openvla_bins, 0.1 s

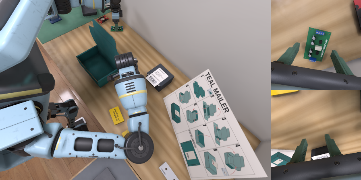R -11 -23 741, 14 41 90, -50 -76 42, 46. L -138 -480 1056, -5 44 90, -6 -90 44, 82. Base. Camera 769, 5 -44 -89

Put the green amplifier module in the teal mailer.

128 128 128 128 128 128 108 128 129 132 128 128 128 189 128 128 128
